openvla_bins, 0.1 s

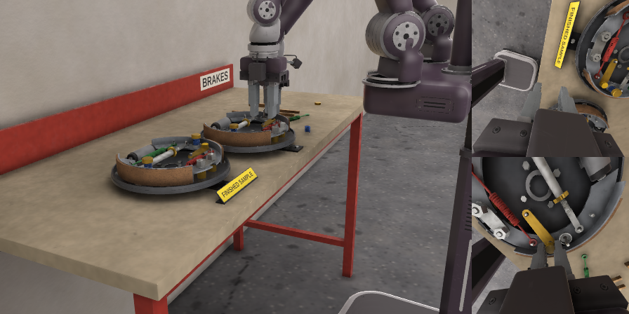R 110 -144 1444, 2 95 32, -64 -24 73, 16. L 62 -104 1091, 1 94 33, -91 -13 40, 32. Base. Camera 1269, -2 -95 -32

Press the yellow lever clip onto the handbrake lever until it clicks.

128 128 128 128 128 128 0 128 128 128 128 128 128 87 128 128 128
